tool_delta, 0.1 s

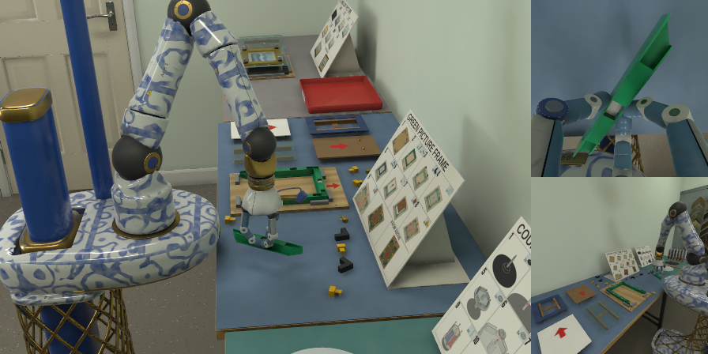R -36 829 1307, 0 100 0, -48 0 -88, 11, tips 0 -19 145, 5 9 141, -6 9 141. Base. Camera 901, -2 45 89, 100 4 0

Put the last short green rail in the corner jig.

R481466500501500475489t500524486i483484485m517484485 B500500500
